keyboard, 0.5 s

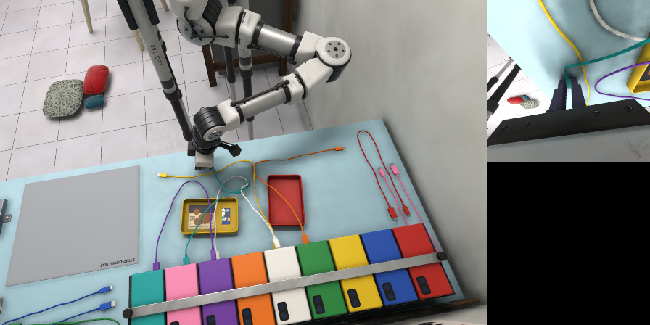R -169 778 378, -28 96 -1, 6 1 -100, 11. Base. Camera 795, -4 90 44, 100 5 0

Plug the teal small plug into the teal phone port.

> a19 r47 s32 q19 x11
